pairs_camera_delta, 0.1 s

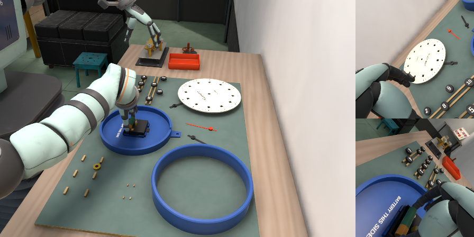R -134 8 780, -3 80 60, 12 -59 79, 33, tips 13 8 105, 13 70 105, 5 38 53. L -115 -243 885, -10 79 60, -99 -15 4, 81, tips 13 10 103, 18 -89 104, 3 -90 105. Base. Camera 520, 3 -80 -60

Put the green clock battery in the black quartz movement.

R: position x=+0 y=+0 z=+0 grip=+2 thumb thumb_x=+0 thumb_y=-1 thumb_z=+0 index index_x=+0 index_y=+1 index_z=+0 middle middle_x=+0 middle_y=+0 middle_z=+1 | L: position x=+0 y=+0 z=+0 | base forward=+0 left=+0 turn_left=+0.0
